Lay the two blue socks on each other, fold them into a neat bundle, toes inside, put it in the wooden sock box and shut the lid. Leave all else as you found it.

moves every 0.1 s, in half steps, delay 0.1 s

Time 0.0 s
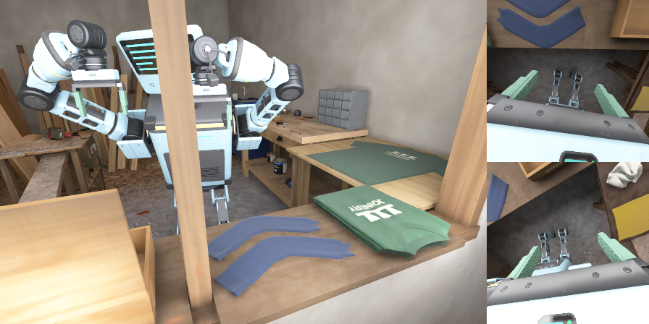C519 R392525435500600500401500488110e329507458 L471536430500600500401500488110e538505463

hold
B500501500
B501505500
B502511500
B503516500
B504521500
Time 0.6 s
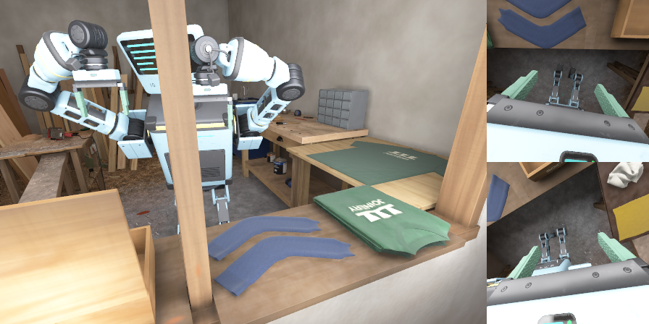C519 R394525435500600500401500488110e333507458 L474536430500600500401500488110e542505463

B504525500
B505529500
B506532500
B506534499
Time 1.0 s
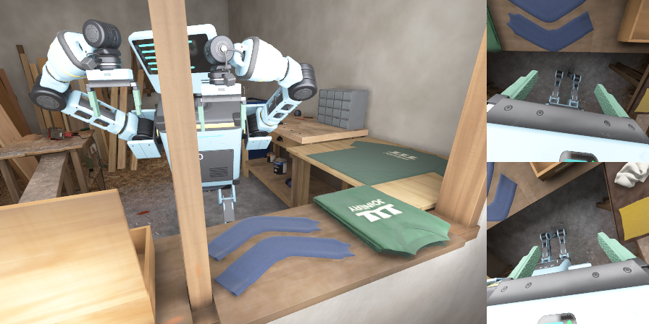C519 R406525434500600500401500487110e345507457 L486536430500600500401500488110e554505462

B506536499
B507537500
B507538500
B507537500
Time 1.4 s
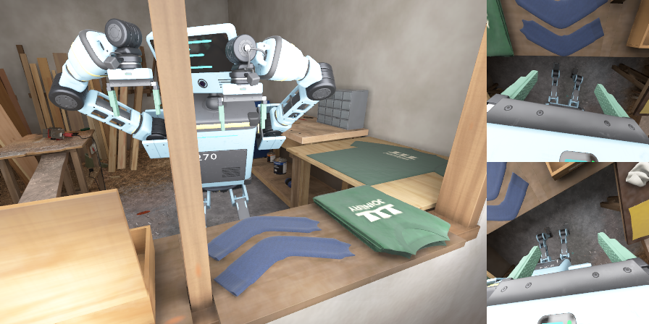C519 R422525434500600500401500488110e361507457 L501536429500600500401500488110e570505461

B506535500
B506533500
B505531500
B505527500
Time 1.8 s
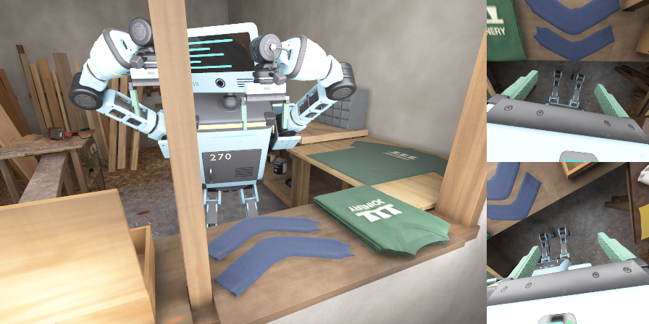C519 R437525433500600500401500488110e376507456 L517536428500600500401500488110e585505461

B504523500
B503519499
B502514499
B502508500
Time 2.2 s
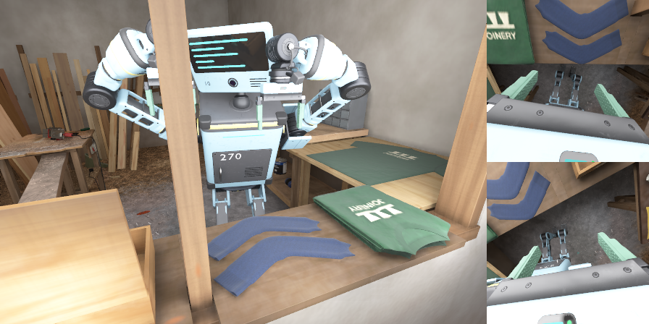C519 R447525432500600500401500488110e384507456 L526536428500600500401500488110e593505460

B501503501
hold
hold
hold
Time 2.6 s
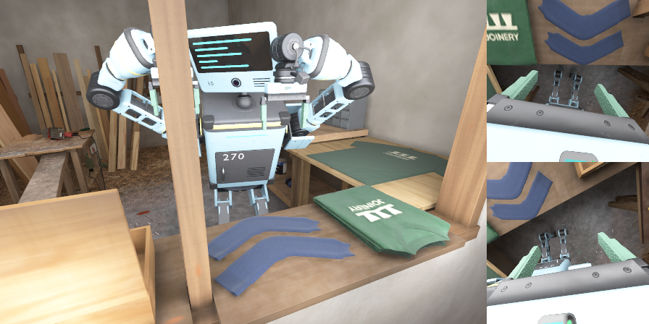C519 R448525432500600500401500488110e385507456 L527536427500600500401500488110e594505460

hold
hold
hold
hold
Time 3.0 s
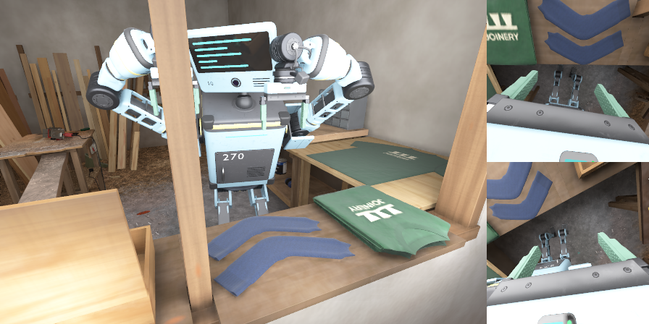C519 R448525432500600500401500488110e385507456 L528536427500600500401500488110e594505460

R517524474496508502493e513514475 L518524484500504500492
R535550447492518503484 L537548468500506502482
R549566429489522505500 L553566453502508502500
R552566427487524505492 L557570449500510502490
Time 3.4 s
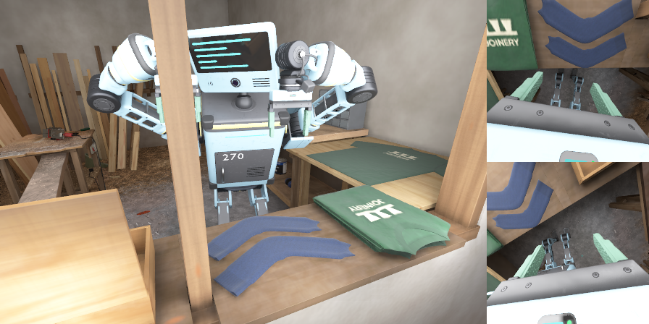C519 R454533423498600496400498498094e389509449 L534545422499600501400499491092e599511459

R550568427487526505500 L555574451500512502500
R549566429487526505492 L555572451500510500490e534546497
R550568427487524505500 L557574449500510500500e530542499
R550570425487524505491 L557574449500510502490e528544499
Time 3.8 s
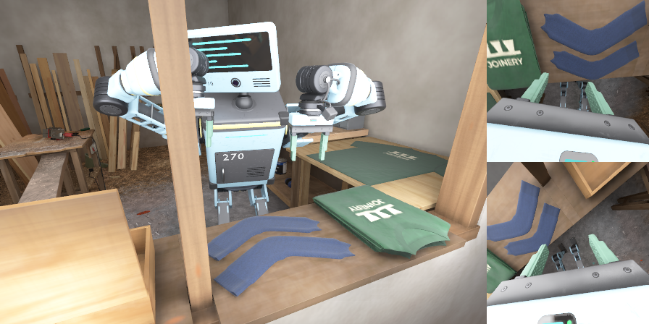C519 R465548408492599488402494517078e399511441 L546560411498600501400498499072e607521458

R550570425485526505500 L557574449500510502500e524544498
R550568427485524505492 L557572449500510502490
R550566427487524505500e570514467 L555572451498510502500
R552568425487526505492 L555574451498510502491
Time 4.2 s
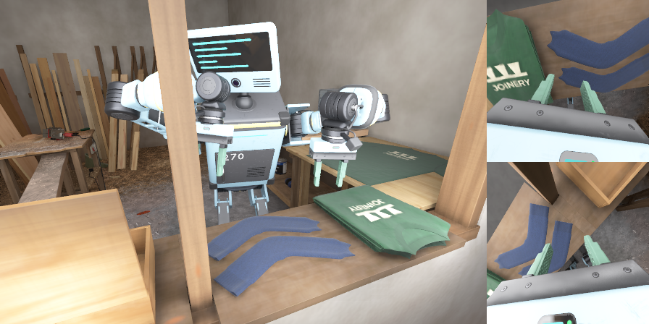C519 R475563392485597481407492536061e413515433 L558576400496600501400496507052e611531457

R552568427487526505500 L553574453500510500500
R550570427487524505491 L549578457500510500496
R550568425485524505500 L536578465
R548568426485524505493 L524576476500504500500e502532498
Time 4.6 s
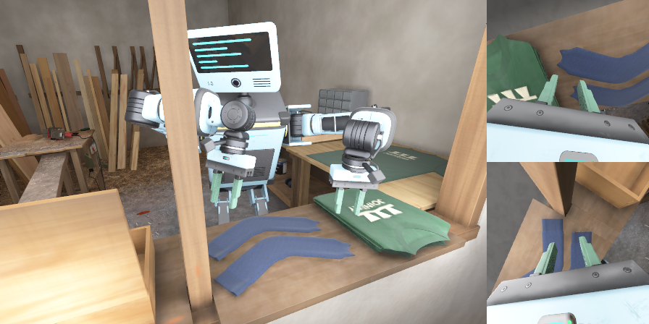C519 R486577376477594476415492553044e431522426 L568592390495600501401495513039e612541455

R547570428487524505500 L511566489e500524498
R541572430487522505496 L502552498
R528574438490518503500 L498528500
R511572449492514501500 L498510500
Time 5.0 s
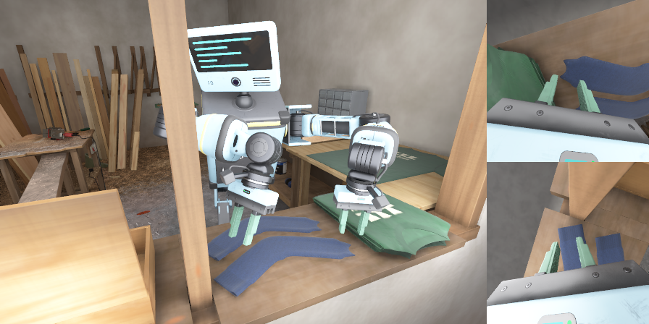C519 R494593362469591473425494566033e451534424 L570604389495600502401495515039e612545455

R496564463 L498498500
R488552477
R489528489
hold
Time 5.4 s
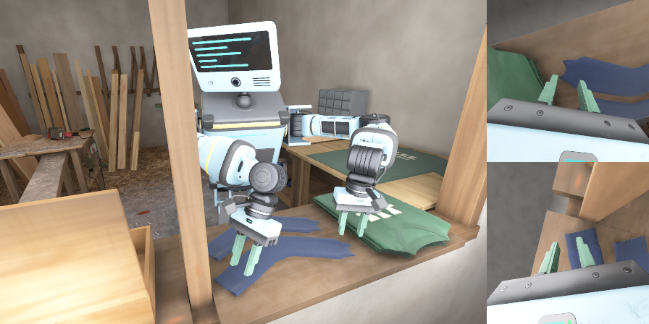C519 R493604356468591472427496568033e454542423 L569604389495600501401495515039e612545455

hold
hold
R498522498 L500524500
R498542498 L498546500
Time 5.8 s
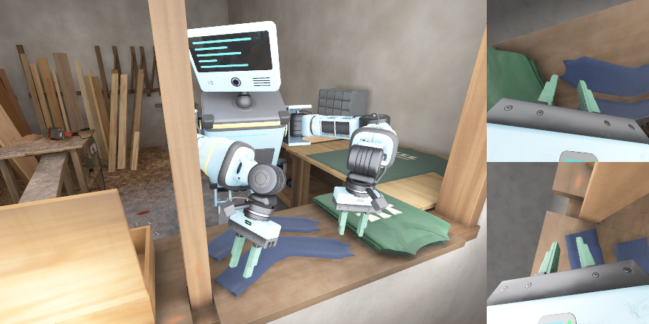C519 R492605356468591472427496568033e454542423 L569605389495600501401495514039e612546455

R498550498 L498552500
R500540496 L498542498
R500534500 L500536500
R500528500 L500530500
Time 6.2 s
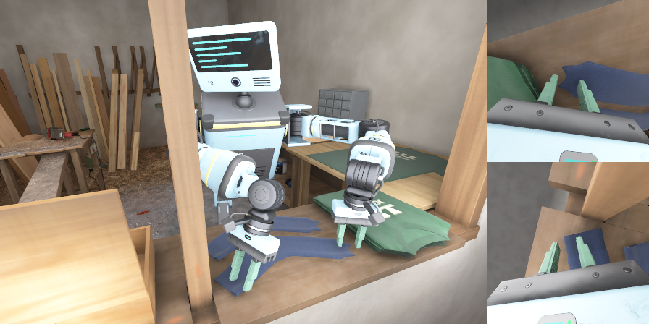C519 R492614356468591472427496568033e455548422 L569615389495600501401495514039e612551454

R500518500 L500518500
hold
hold
hold
R500502500 L500502500
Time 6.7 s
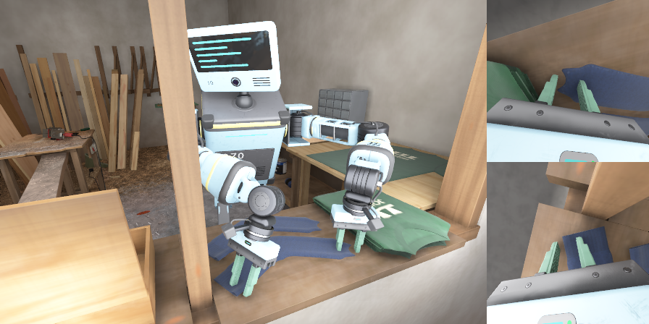C519 R492617356468591472427496568033e455549422 L569617389495600501401495514039e612552454

R498504498 L500504500
R498504498 L500506500
R498506498
hold
L500506500500500500500
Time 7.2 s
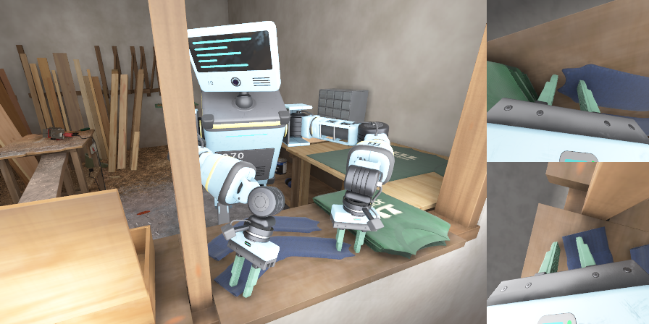C519 R492617355468591472427496568033e455550423 L569617389495600501401495514039e612552454

R498506498
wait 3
R498506504500500502492 L494506501500500500490
R495506508502498502484 L490506501500500500481
R493506507 L488506503
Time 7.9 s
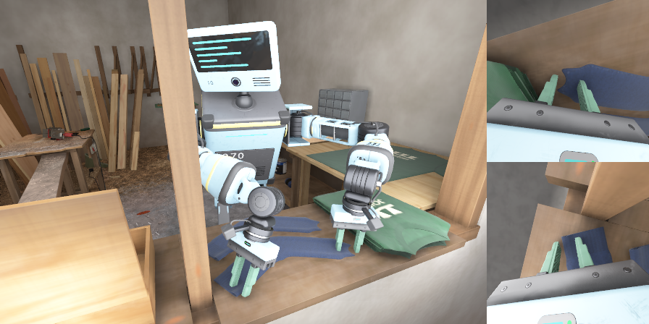C519 R491617356467590472427494568017e455549422 L568617389495600500401495514025e612552454

R493506505500500498491 L490506501500500500485
R491506505 L490508503
R493508505500500500495 L490508501502500498495
R491508505 L488508503502500498495
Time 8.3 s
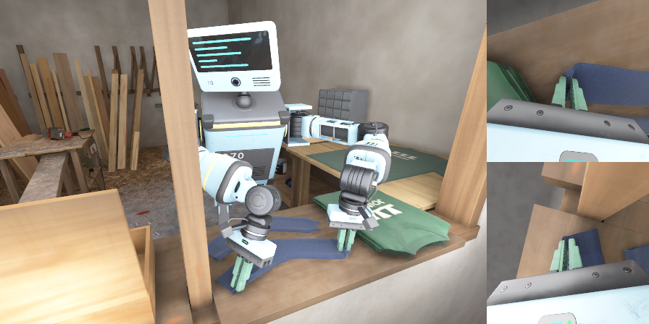C519 R490617357468590472427495568002e452548422 L566617389495600500401495514003e611552453

R491508505 L490508501
L492508501
hold
R498508502
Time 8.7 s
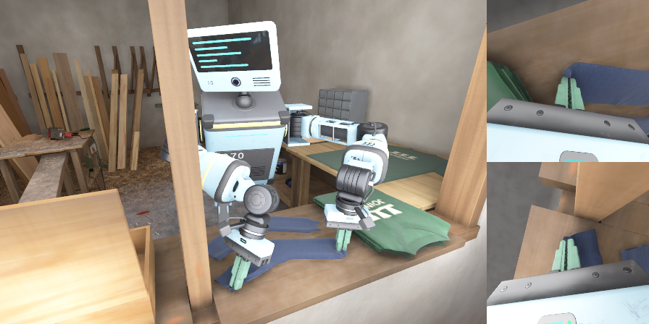C519 R489617358468590472427495568002e450547422 L564617389495600500401495514003e610552453

hold
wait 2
R490484515 L490484515
R485458531 L485456531
R480430540 L480430540
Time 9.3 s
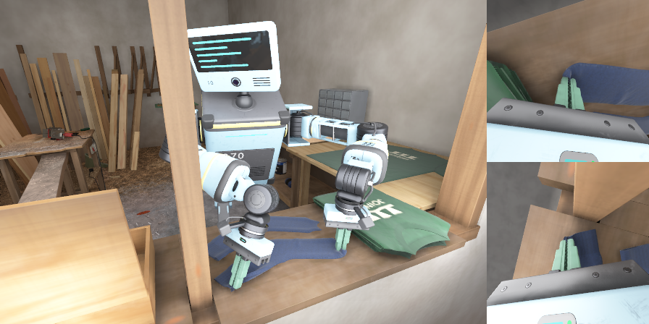C519 R488615360468590472427495568002e446543421 L563615391495600501401495514003e612550454

R479420548 L479418548
R477418550 L477418550e516456518
R475422554 L475420554e516456518
R470430561 L472430563
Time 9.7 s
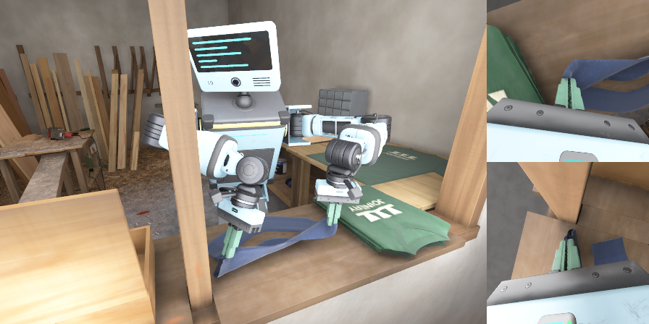C519 R484598370468590472427495568002e434531423 L559598402495600500401495514003e615542458

R467440573 L467438573500500502500
R462456583 L462456583e516472522
R459468590e437462524 L459470590e508474519
R456480596502500502500e439468526 L456480596502498500500e507480511
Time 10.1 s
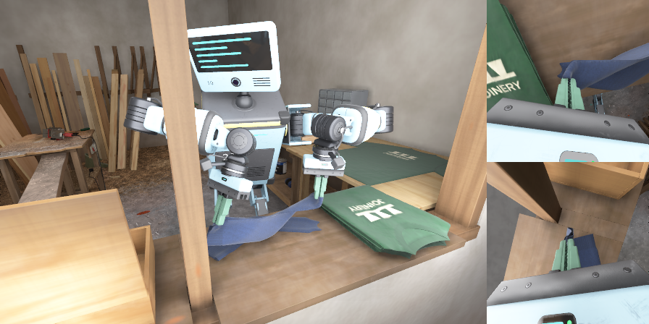C519 R477587386468590472427496568002e421522427 L551586418495600500401495514003e619536462

R456486596e443474525 L454484596e501482508
R456490598e445480527 L454488598e500480502
R457494590502500500500e451484525 L459492592e492482497
R472512562 L472512562e496496496
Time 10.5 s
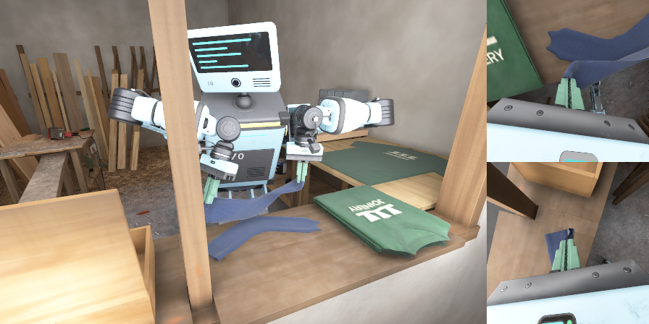C519 R467584407468590471426495567002e409517433 L542583439495600500401495514003e618532463

R490534521 L488534521
R510550481 L508550481
R520554456 L518554456
R523552448 L523554448
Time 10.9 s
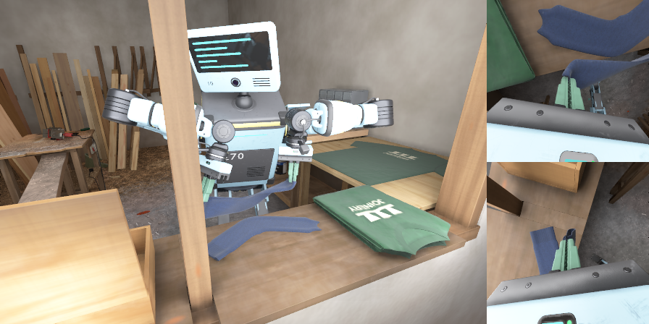C519 R466591409468591472426494567002e411521430 L541591442495600501401495514003e619537462

R523550450498498500500 L523550450
R521548454 L521548452
R520548456 L521548454
R518546458 L518548458e498518496
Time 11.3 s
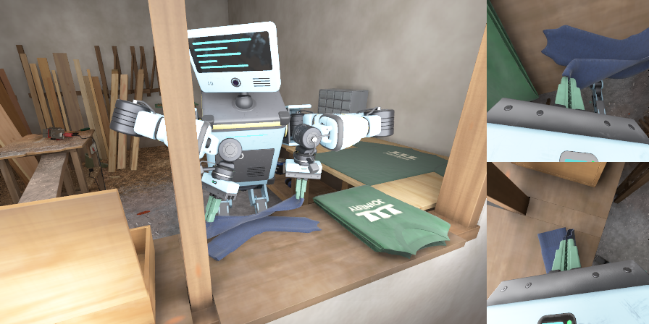C519 R471602399468590472426494567002e418528426 L545601431495600501401495514003e619544461

R516544461 L518542464
R513538467 L513538467
R513536471500500498500 L513536471
R513532473 L511532475
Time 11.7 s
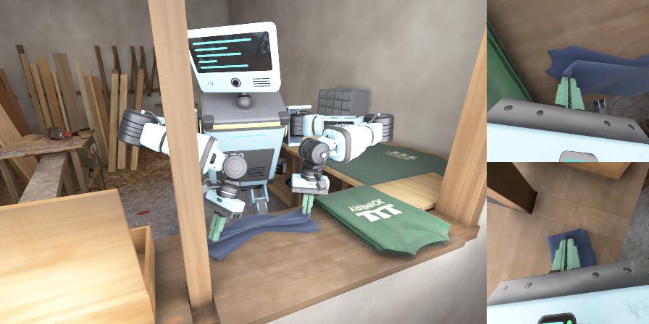C519 R474611391468590472426495567002e422534423 L549610423495600501401495513003e619547460

R510530477 L510530479
R505518486 L505518486
hold
L500500500
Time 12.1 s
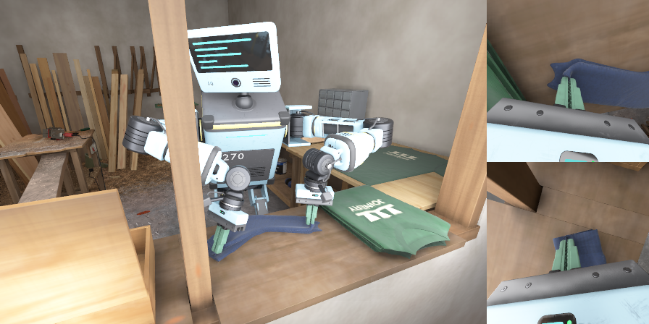C519 R476616387468591472426495567002e425537422 L551615419495600501401495514003e618549460

hold
hold
hold
R509500493500500500517e514494499 L506500499500498500513
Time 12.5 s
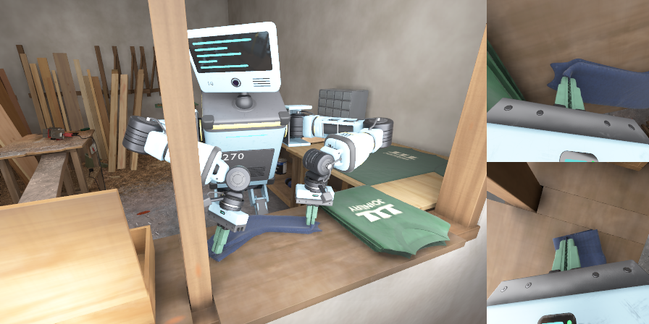C519 R476616387468591472426495567002e425537422 L551615419495600501401495514003e619549460

R518498486500500500522 L512500499500500502529
R524490480 L516498498
R524480480 L516498498502500504529
R511460489502494500500 L514500497
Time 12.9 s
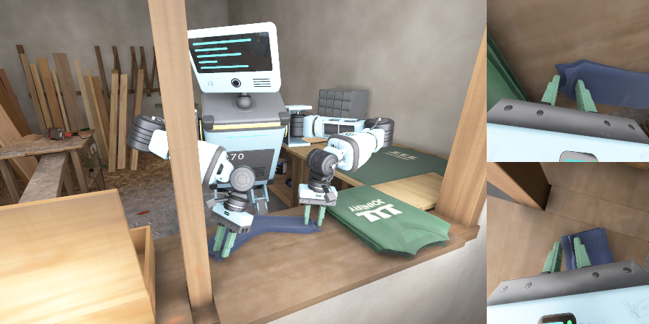C519 R480614383468591472426495567024e429536422 L554615419493600501401493513046e621550462

R498444498504486498500 L514504499500500502503
R485450505508472497500 L510512499500500502500
R477466506512456497506 L504520500500500502490
R471480507518442498500 L496516502500500500500
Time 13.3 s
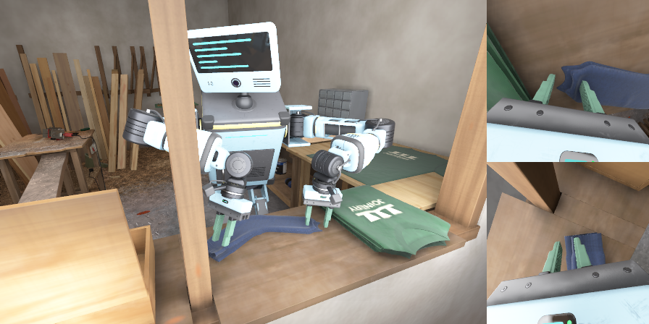C519 R478604384475593472414492550024e422532424 L556617419491600501401491513046e622551464

R469484507520434496509 L488510501500500500483
R467486507523432494500 L484510502
R469488507523432494500e436506520 L488510503500500500491
R471488507523430494500e446506519 L488510503
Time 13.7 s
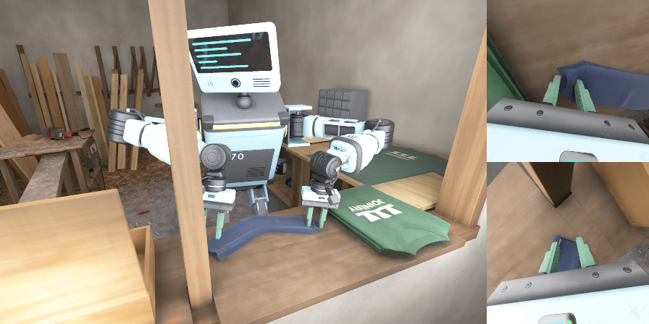C519 R471600386492597479400492502033e407532428 L553617419491600500401491513020e621551462

R471488507522430496505e454508518 L490510503502500498490
R469488505520430496500e462512514 L488510503
R467488505520430496503e467514513 L490510503502500498495
R471488507520434496500e479510508 L488510503500500500495
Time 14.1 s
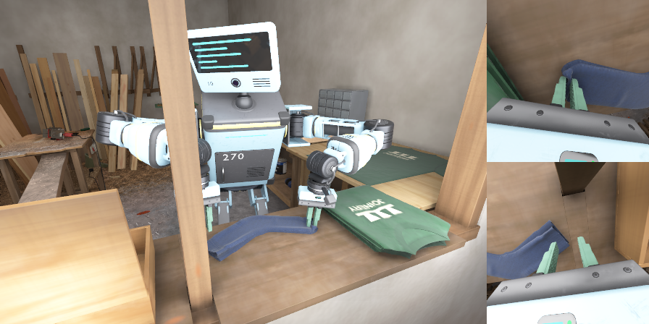C519 R465598387503600493413499451041e398534431 L551617419492600501401491513004e620551461

R475490506519440496500 L490510503
R481494504514456497500 L492510503
R488496503510472499500
R494498501504486498500 L498510502502500500490
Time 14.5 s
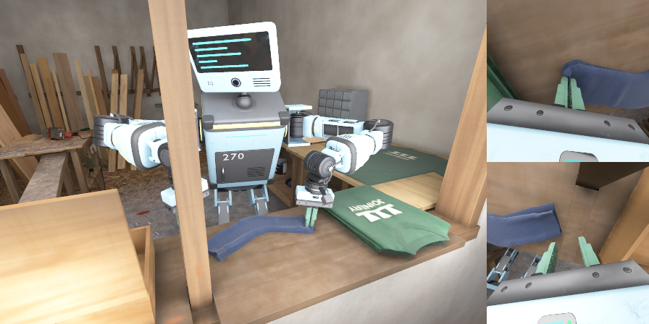C519 R460596388506600506434508426041e397536432 L550617419491600501401491513004e619551460

hold
hold
hold
L488488503500500498500e493486493
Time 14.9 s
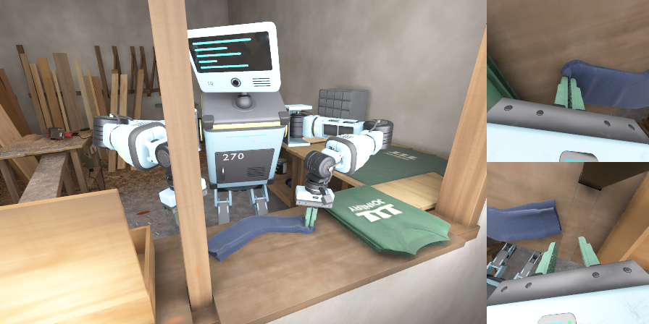C519 R460596389506600506435509424041e396537432 L550617419491600501401491513003e619551460

L475464506498498496500e481474484
L461446504499496494500e472464477
L455440506499494492500
L443444506499490492500
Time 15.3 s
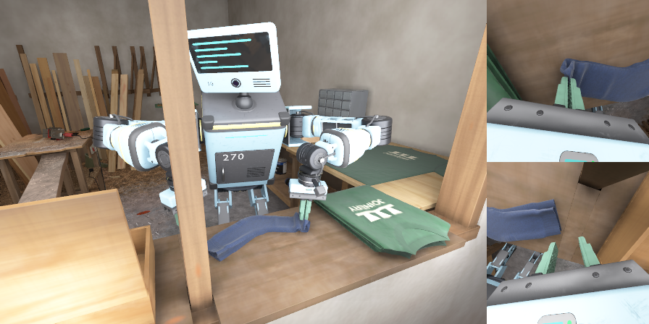C519 R460596388506600506435508424041e396536432 L542607420495600500401496511003e614545456

L437458508501488490500
L429466505501488488500
L425476505501486486500
L425494503501486486500e410478459
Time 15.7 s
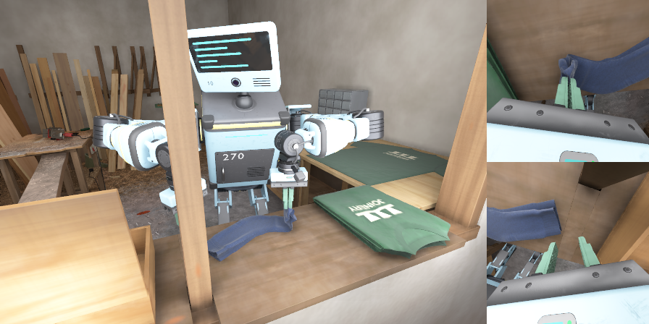C519 R460596388506600506435509424041e396536432 L528600422504600501400504501003e599539447

L428508497499486486500
L434522493499488486500
L442532494499490488500
L454536495499492490500
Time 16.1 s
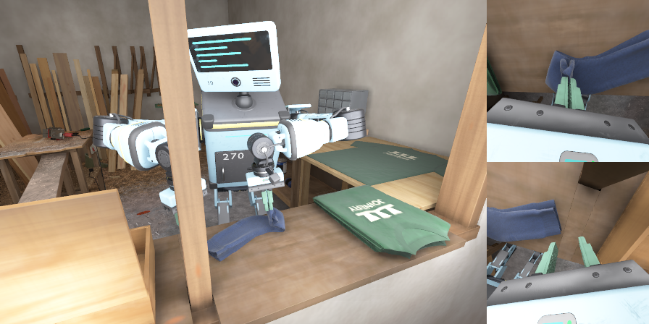C519 R460596388506600506435509424041e396536432 L514603421515599502401515492003e580539440

L464540496501494492500
L472540497501496492500
L476538498501498494500
L486522499
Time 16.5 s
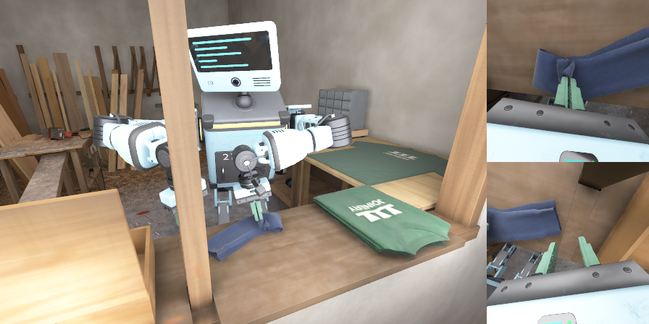C519 R460596388506600506435509424041e396536432 L507612420520598503403520489003e570543437

L496508500
hold
hold
L488500499500500498517
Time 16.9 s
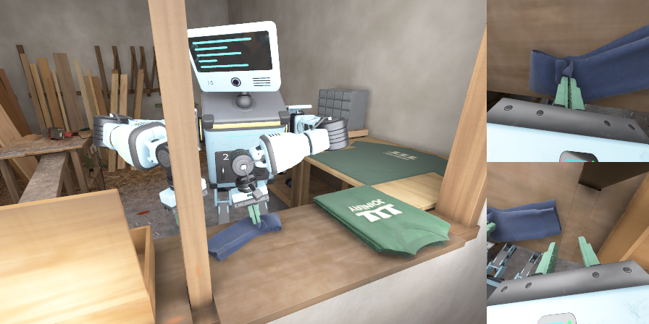C519 R460596388506600506435509424041e396536432 L507613420520598503403520489003e569544437

L476498498500500498521e474492499
L458492496
L452478493
L476454498
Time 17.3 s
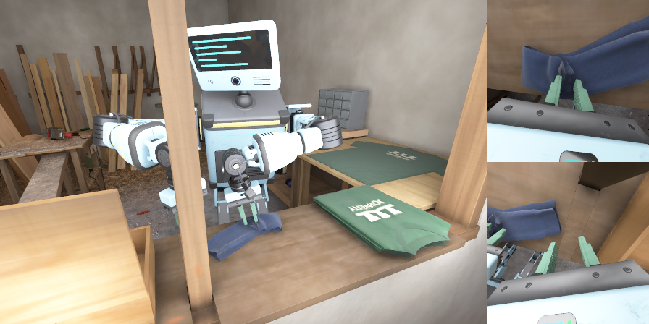C519 R460596388506600506435509424041e396536432 L499611419521598503403521489024e561543437

L510426501498500502505
L550426505
R504500500 L578438508500500504508e583462514
R520510500 L595460511501500506500e608472523
